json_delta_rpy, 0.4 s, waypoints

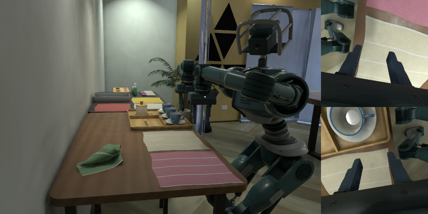R 362 -119 923, 0 -1 -100, -100 0 0, 46. L 363 122 914, 0 0 -100, 100 1 0, 47. Base. Camera 712 1093 1185, -17 -96 -21, -99 17 2

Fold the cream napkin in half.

{"right": {"position": {"x": 1.2, "y": -0.2, "z": 0.0}, "rotation": {"roll": 0.1, "pitch": 0.1, "yaw": 0.5}}, "left": {"position": {"x": -0.2, "y": -0.1, "z": 0.1}}, "base": {"forward": -3.7, "left": 23.6, "turn_left": 0.2}}
